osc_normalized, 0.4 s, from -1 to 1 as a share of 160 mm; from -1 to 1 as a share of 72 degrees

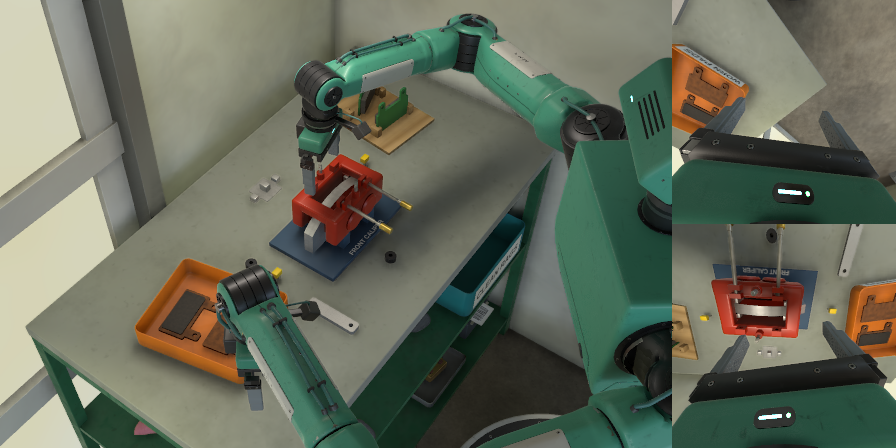R 540 -409 217, -1 0 -100, 40 92 0, 110. L 653 45 202, 0 0 -100, 0 100 0, 110. Base. Camera 545 810 1415, -2 -67 -74, -100 3 0

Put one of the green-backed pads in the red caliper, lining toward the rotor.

[-0.229, -0.520, 0.001, 0.002, 0.009, -0.126, -1.00, 0.000, 0.000, 0.000, 0.000, 0.000, 0.000, -1.00, 0.000, 0.000, 0.000]
